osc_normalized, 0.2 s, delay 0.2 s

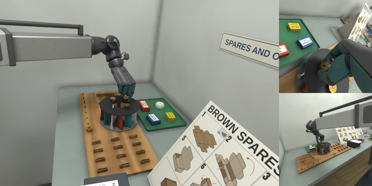R 784 30 961, -1 1 -100, 23 -97 -1, 7, tips 15 28 121, 16 67 123, 7 33 70, -8 29 64, -17 31 56. Base. Camera 439 -605 1335, 49 76 -43, 86 -50 9

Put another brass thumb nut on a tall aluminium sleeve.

[0.000, 0.000, 0.000, 0.002, 0.001, 0.661, 0.73, 0.000, 0.000, 0.000, 0.000, 0.000, 0.000, 0.001, 0.009, 0.015, 0.003, 0.002, 0.024, 0.000, 0.000, 0.000, 0.000, 0.000, 0.000]
